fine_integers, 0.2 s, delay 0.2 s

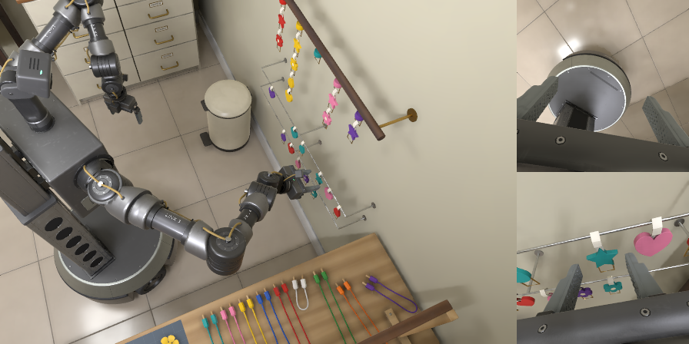R 612 -597 803, 82 -33 -47, -37 -93 0, 57. L 330 121 745, 0 0 -100, 39 -92 0, 110. Base. Camera -25 -883 2085, 36 30 -88, 70 -71 4
61241,-59734,80327,24894,-4780,14956,5660,32999,12063,74548,-30783,-6254,21,11000,0,0,0

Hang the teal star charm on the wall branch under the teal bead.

63342,-60601,79474,24892,-4785,14963,5660,33001,12062,74547,-30783,-6254,23,11000,4,0,6
